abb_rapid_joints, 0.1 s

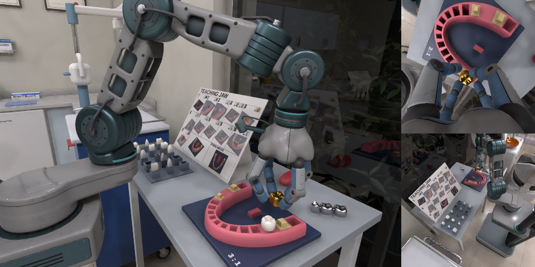R joints -13 58 22 96 -7 66 -26, 509 -223 106, 0 7 -100, 97 -23 -2, 44, tips 0 -31 157, 16 0 157, 0 32 158, -29 0 159. Torso joints 591. Base. Camera 143 -542 383, 46 83 -30, 87 -49 0
MoveAbsJ [-12.9,58.1,21.9,95.6,-6.8,65.6,-25.8], vmax, fine, tool0;
g_MoveTo 44.3;
Set_thumb [0.0,-31.4,157.1];
Set_index [15.8,0.0,156.6];
Set_middle [0.0,31.9,157.6];
Set_ring [-28.9,0.0,159.2];
Set_torso [590.8];
Set_base [0.0,0.0,0.0];

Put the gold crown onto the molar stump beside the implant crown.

MoveAbsJ [-13.1,59.4,24.8,93.5,-5.6,64.5,-31.9], vmax, fine, tool0;
g_MoveTo 44.0;
Set_thumb [0.0,-31.4,156.9];
Set_index [9.8,0.0,153.6];
Set_middle [0.0,31.8,157.9];
Set_ring [-22.8,0.0,157.2];
Set_torso [590.0];
